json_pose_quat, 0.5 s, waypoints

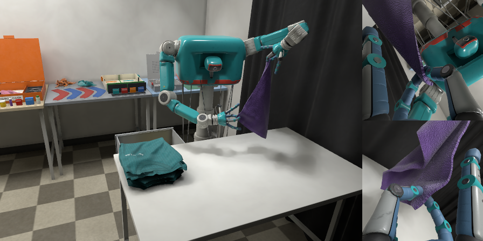R 388 103 1035, 19 97 15, 98 -19 0, 1, tips 0 -9 120, 81 0 120, 0 6 119, -75 0 122. L 384 237 1369, -66 -26 -71, 40 -92 -3, 0, tips 0 7 120, 83 0 119, 0 -6 121, -85 0 117. Base. Camera 1773 -472 1615, -91 15 -39, 15 99 3
{"right": {"position": [0.388, 0.103, 1.035], "rotation": [0.482, -0.501, -0.414, -0.588], "gripper": 0.001, "thumb": [0.000, -0.009, 0.120], "index": [0.081, 0.000, 0.120], "middle": [0.000, 0.006, 0.119], "ring": [-0.075, 0.000, 0.122]}, "left": {"position": [0.384, 0.237, 1.369], "rotation": [0.064, 0.903, 0.194, -0.378], "gripper": 0.000, "thumb": [0.000, 0.007, 0.120], "index": [0.083, 0.000, 0.119], "middle": [0.000, -0.006, 0.121], "ring": [-0.085, 0.000, 0.117]}, "base": [0.000, 0.000, 0.000]}

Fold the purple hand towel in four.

{"right": {"position": [0.393, 0.086, 1.048], "rotation": [0.541, -0.460, -0.500, -0.496], "gripper": 0.000, "thumb": [0.000, 0.008, 0.108], "index": [0.085, 0.000, 0.118], "middle": [0.000, -0.017, 0.101], "ring": [-0.076, 0.000, 0.122]}, "left": {"position": [0.380, 0.257, 1.359], "rotation": [0.059, 0.931, 0.096, -0.348], "thumb": [0.000, -0.010, 0.108], "index": [0.085, 0.000, 0.117], "middle": [0.000, 0.020, 0.098], "ring": [-0.086, 0.000, 0.117]}}
